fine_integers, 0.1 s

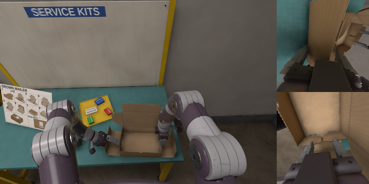R 431 -133 87, -1 0 -100, 100 -1 -1, 65. L 399 172 50, -1 -71 -70, -1 -70 71, 94. Base. Camera 23 3 891, 72 1 -70, 2 -100 0
43119,-13300,8674,-22278,-22060,81,6542,39916,17228,4985,23506,-168,-81,9380,0,0,0

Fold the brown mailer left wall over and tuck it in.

43012,-13313,8059,-22221,-22021,145,6599,40032,16600,5889,23494,-120,-197,9380,19,-10,-1
